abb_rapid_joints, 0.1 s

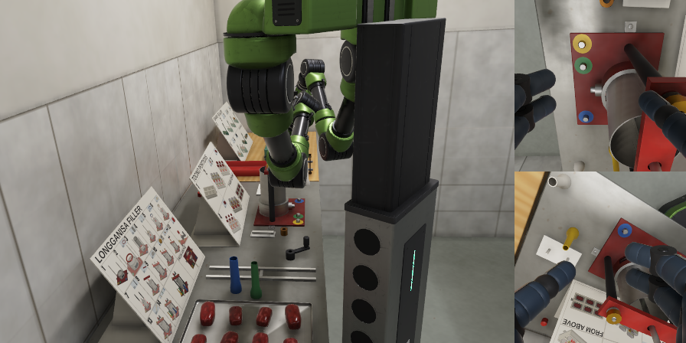R joints 37 29 111 11 -101 169, 518 -528 1130, 0 0 -100, -94 34 0, 39, tips 0 -29 145, 12 28 147, -12 28 147. L joints -63 36 80 -44 -111 -105, 402 -263 1040, 0 0 -100, 87 49 0, 66, tips 0 40 145, 12 -43 146, -12 -43 146. Torso joints 687. Base. Camera -486 861 1567, 63 -69 -36, -75 -66 -5
T_ROB_R: MoveAbsJ [36.9,28.8,111.0,10.8,-100.8,168.9], vmax, fine, tool0;
T_ROB_R: g_MoveTo 39.4;
T_ROB_R: Set_thumb [0.0,-28.7,145.2];
T_ROB_R: Set_index [11.5,27.7,146.7];
T_ROB_R: Set_middle [-11.5,27.7,146.6];
T_ROB_L: MoveAbsJ [-63.4,36.1,79.9,-43.7,-111.3,-105.2], vmax, fine, tool0;
T_ROB_L: g_MoveTo 66.3;
T_ROB_L: Set_thumb [0.0,40.1,145.2];
T_ROB_L: Set_index [11.5,-43.1,146.4];
T_ROB_L: Set_middle [-11.5,-43.4,146.4];
Set_torso [687.2];
Set_base [0.0,0.0,0.0];

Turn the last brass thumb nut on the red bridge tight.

T_ROB_R: MoveAbsJ [36.9,28.9,110.5,10.7,-100.5,168.9], vmax, fine, tool0;
T_ROB_R: Set_thumb [0.0,-29.0,145.3];
T_ROB_R: Set_index [11.5,28.1,146.7];
T_ROB_R: Set_middle [-11.5,27.9,146.7];
T_ROB_L: MoveAbsJ [-60.7,35.0,81.5,-43.3,-110.6,-107.2], vmax, fine, tool0;
T_ROB_L: g_MoveTo 68.9;
T_ROB_L: Set_thumb [0.0,43.6,145.2];
T_ROB_L: Set_index [11.5,-43.5,147.0];
T_ROB_L: Set_middle [-11.5,-43.8,146.7];
Set_base [-0.2,0.1,0.0];
